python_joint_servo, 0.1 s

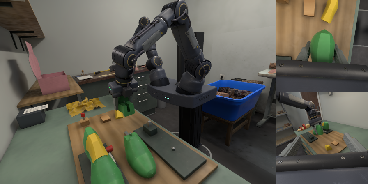R joints 4 -2 -29 135 77 72 43, 369 -176 286, 58 81 -7, 81 -58 -10, 110. L joints -16 43 -28 77 21 65 75, 556 171 123, 0 -34 -94, -100 1 0, 53. Torso joints 495. Base. Camera 771 672 356, -49 -81 -31, -84 54 -9
right.servo_j([0.071, -0.040, -0.510, 2.358, 1.344, 1.264, 0.755])
right.gripper.move(0.110)
left.servo_j([-0.287, 0.747, -0.497, 1.349, 0.362, 1.135, 1.306])
left.gripper.move(0.053)
torso.move(0.495)
base.move(0.000, 0.000, 0.000)

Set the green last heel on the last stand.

right.servo_j([0.070, -0.043, -0.509, 2.358, 1.344, 1.261, 0.758])
left.servo_j([-0.228, 0.680, -0.547, 1.419, 0.361, 1.146, 1.188])
left.gripper.move(0.042)
